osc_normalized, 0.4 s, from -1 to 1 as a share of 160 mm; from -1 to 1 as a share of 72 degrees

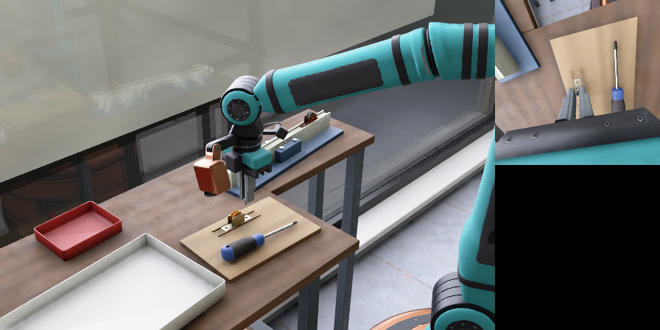R 456 290 75, 0 0 -100, -100 -7 0, 8. Camera -470 968 817, 70 -51 -50, -60 -80 -1

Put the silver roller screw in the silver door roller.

[0.002, -0.004, -0.166, 0.000, 0.000, 0.000, 1.00]
